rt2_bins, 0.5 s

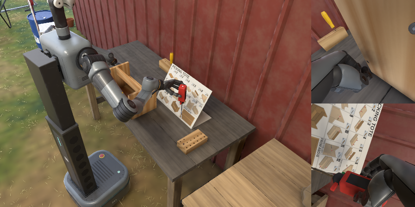R 483 -453 1079, 32 -85 -42, 93 36 0, 35, tips 17 21 123, 26 72 125, 6 73 125, -15 73 121. L 558 227 834, -15 -20 -97, -82 57 1, 0, tips 37 -63 103, 25 -43 64, 6 -41 65, -13 -38 59. Base. Camera -481 -1199 2048, 53 54 -66, 70 -71 -1

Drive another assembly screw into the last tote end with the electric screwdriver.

0 124 200 128 129 128 94 202 128 128 128 128 128 128 128 128 128 128 128 128 128 128 128 128 128 128 253 128 128 128 128 128 128 128 128 128 128 128 128 128 128 128
